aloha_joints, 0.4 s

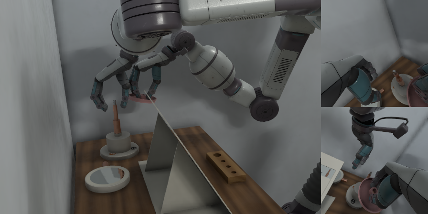R joints 29 17 -5 129 21 -84 10, 634 -171 218, 21 13 -97, 96 18 24, 18, tips 22 37 153, 34 75 155, 9 76 154. L joints 108 24 -103 104 50 -82 98, 713 -36 220, -3 2 -100, -98 -19 3, 44, tips 21 -26 153, 34 -90 154, 9 -90 154. Torso joints 509. Base. Camera 386 1074 551, 14 -95 -29, -99 -13 -6
[1.881, 0.426, -1.790, 1.821, 0.875, -1.432, 1.704, 0.37, 0.021, -0.026, 0.153, 0.034, -0.090, 0.154, 0.009, -0.090, 0.154, 0.507, 0.296, -0.095, 2.253, 0.374, -1.473, 0.181, 0.15, 0.022, 0.037, 0.153, 0.034, 0.075, 0.155, 0.009, 0.076, 0.154, 0.509, 0.000, 0.000, 0.000]

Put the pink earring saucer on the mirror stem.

[1.883, 0.704, -1.864, 1.949, 0.873, -0.980, 1.184, 0.38, 0.021, -0.026, 0.153, 0.034, -0.091, 0.154, 0.009, -0.090, 0.154, 0.843, 0.237, -0.223, 1.992, 0.413, -1.699, 0.090, 0.03, 0.023, 0.052, 0.149, 0.032, 0.066, 0.152, 0.009, 0.071, 0.152, 0.508, 0.000, 0.000, 0.000]
